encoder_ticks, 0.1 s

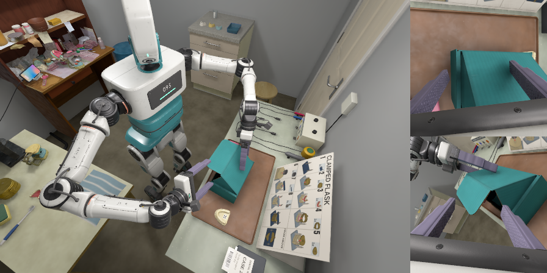R joints 71 65 -75 95 -35 60 -14, 476 -150 210, 5 91 -41, 43 -39 -81, 93. L joints 86 32 -87 94 -98 65 78, 556 47 125, 28 -35 -89, 21 -89 41, 122. Torso joints 397. Base. Camera 639 -439 881, -33 51 -79, 82 58 3
2851,2790,1199,3134,1645,2729,1889,93,3027,2416,1054,3114,932,2783,2936,122,397,0,0,2048

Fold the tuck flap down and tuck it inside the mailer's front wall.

2946,2780,1167,3197,1511,2711,2046,108,3028,2414,1053,3112,933,2785,2933,122,397,0,0,2048
